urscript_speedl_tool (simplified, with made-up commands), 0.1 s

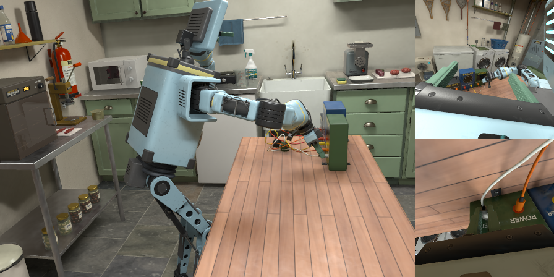R 449 621 1510, 49 87 -10, 20 0 98, 13. L 73 116 1896, 77 7 -64, -64 9 -76, 110. Base. Camera 682, -3 32 95, 100 8 0

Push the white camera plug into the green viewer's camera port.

right: speedl(in_tool([-0.015, 0.002, 0.009, 0.02, -0.03, 0.02]), a=5)
right: rq_move(255)
left: speedl(in_tool([0.000, 0.000, 0.000, 0.00, 0.00, 0.00]), a=5)
left: rq_move(0)
set_base([0.000, 0.000, 0.00])
